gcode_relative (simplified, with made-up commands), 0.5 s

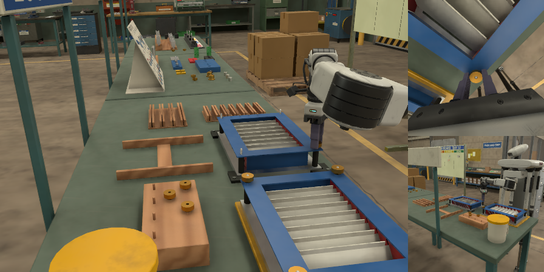R 473 -215 84, 0 0 -100, -63 -78 0, 27. Base. Camera 897 719 488, -11 -93 -36, -99 13 -3

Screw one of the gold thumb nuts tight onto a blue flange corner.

G91 G1 X0.7 Y-0.3 Z-0.2 A-0.3 B0.0 C-58.4 S0.0
